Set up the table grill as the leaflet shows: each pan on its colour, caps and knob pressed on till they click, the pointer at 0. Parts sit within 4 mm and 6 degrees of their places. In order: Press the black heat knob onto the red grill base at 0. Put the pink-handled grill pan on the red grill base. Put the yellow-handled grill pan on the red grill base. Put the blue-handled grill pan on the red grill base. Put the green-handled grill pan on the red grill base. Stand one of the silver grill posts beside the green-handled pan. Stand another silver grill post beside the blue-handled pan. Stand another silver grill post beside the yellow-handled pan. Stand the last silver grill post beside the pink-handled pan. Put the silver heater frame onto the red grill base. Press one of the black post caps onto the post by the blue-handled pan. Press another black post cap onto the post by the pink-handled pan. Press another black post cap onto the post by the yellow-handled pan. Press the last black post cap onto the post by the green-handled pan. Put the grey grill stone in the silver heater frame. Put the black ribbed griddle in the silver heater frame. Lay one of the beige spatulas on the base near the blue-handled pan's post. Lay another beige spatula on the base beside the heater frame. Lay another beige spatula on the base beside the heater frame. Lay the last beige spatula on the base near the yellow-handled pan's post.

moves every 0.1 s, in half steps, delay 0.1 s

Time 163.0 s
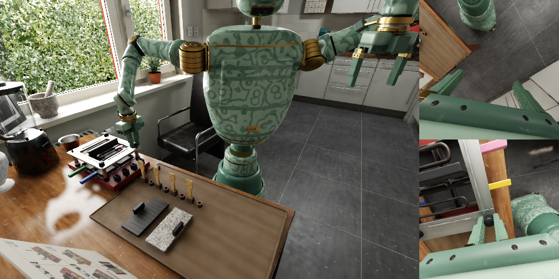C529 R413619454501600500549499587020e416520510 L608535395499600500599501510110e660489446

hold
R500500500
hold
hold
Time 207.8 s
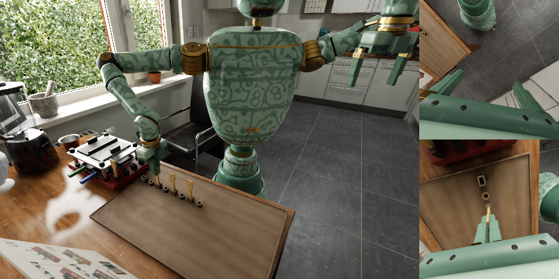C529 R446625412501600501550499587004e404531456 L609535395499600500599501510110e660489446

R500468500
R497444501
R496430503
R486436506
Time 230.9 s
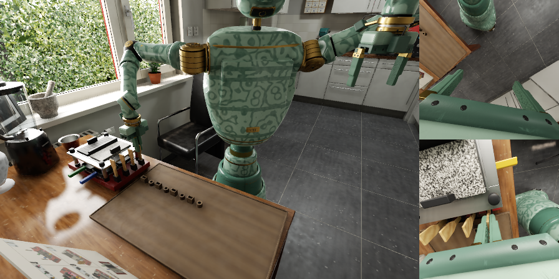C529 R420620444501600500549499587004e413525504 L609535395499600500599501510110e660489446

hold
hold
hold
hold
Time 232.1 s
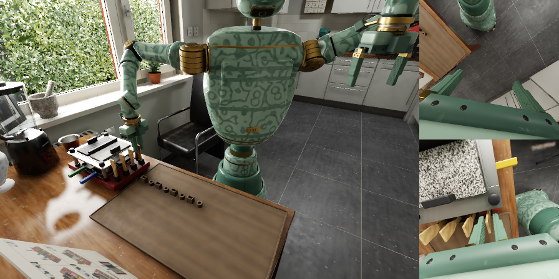C529 R420619444501600500549500587018e413525505 L609535395499600500599501510110e660489446

R502450501e512478520
R500432500e517474524
R496422500
R488422496500500500540
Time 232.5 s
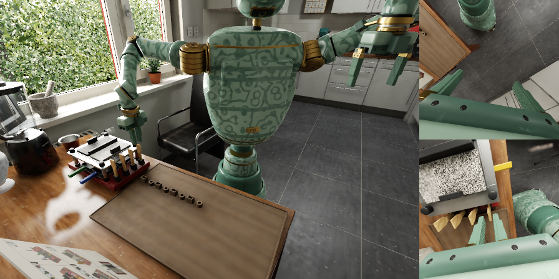C529 R420608444501600500549500587018e415520508 L609535395499600500599501510110e660489446

R475432492500500500540
R464448486500500500540e504484502
R466464487500500500521
R473476491
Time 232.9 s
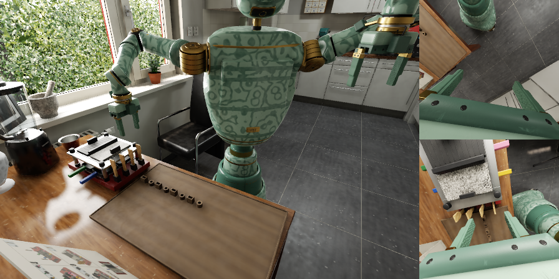C529 R415595442500600500549500587079e418514510 L609536395499600500599501510110e660489446

R486488497
hold
hold
hold
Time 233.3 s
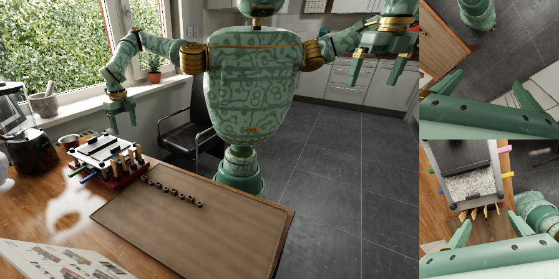C529 R412593442500600500549500587079e417513510 L609536395499600500599501510110e660489446

hold
hold
hold
hold
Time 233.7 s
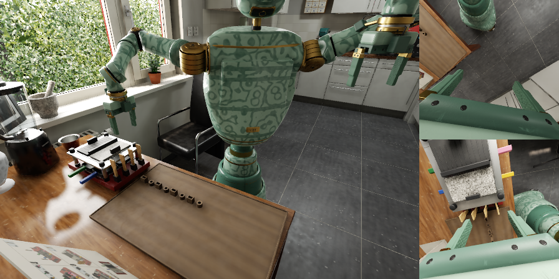C529 R412593442500600500549500587079e417513510 L609535395499600500599501510110e660489446

hold
hold
hold
hold
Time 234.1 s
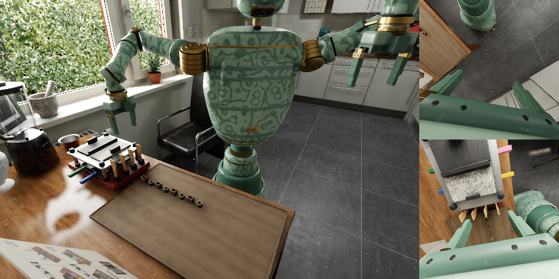C529 R412593442500600500549500587079e417513510 L609535395499600500599501510110e660489446

done
